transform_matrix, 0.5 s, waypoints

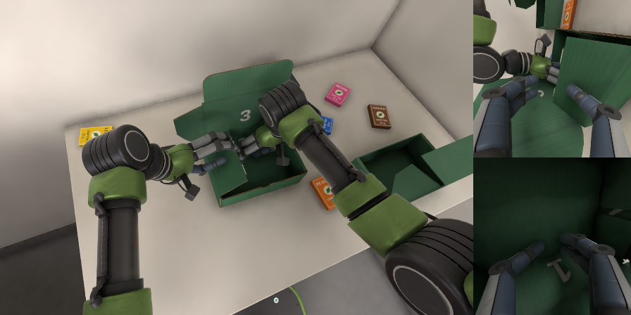R 545 -80 28, 9 43 -90, -8 90 43, 25, tips 0 -21 145, 12 21 147, -12 21 146. L 507 3 143, 20 -92 -34, -7 34 -94, 43, tips 0 31 146, 12 -29 146, -12 -30 146. Base. Camera 245 84 636, 44 -19 -88, -28 -96 6
right matrix: -0.993 -0.080 0.089 0.545 -0.034 0.900 0.434 -0.080 -0.114 0.428 -0.897 0.028; gripper: 0.025; thumb: 0.000 -0.021 0.145; index: 0.012 0.021 0.147; middle: -0.012 0.021 0.146
left matrix: -0.978 -0.074 0.196 0.507 -0.210 0.337 -0.918 0.003 0.002 -0.939 -0.345 0.143; gripper: 0.043; thumb: 0.000 0.031 0.146; index: 0.012 -0.029 0.146; middle: -0.012 -0.030 0.146
base: 0.000 0.000 0.000

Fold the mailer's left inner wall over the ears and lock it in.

right matrix: -0.994 -0.074 0.077 0.540 -0.033 0.896 0.444 -0.080 -0.102 0.438 -0.893 0.012; gripper: 0.053; thumb: 0.000 -0.050 0.149; index: 0.012 0.020 0.146; middle: -0.012 0.021 0.147
left matrix: -0.976 -0.078 0.202 0.497 -0.215 0.484 -0.848 0.106 -0.032 -0.872 -0.489 0.144; gripper: 0.046; thumb: 0.000 0.034 0.146; middle: -0.012 -0.029 0.146
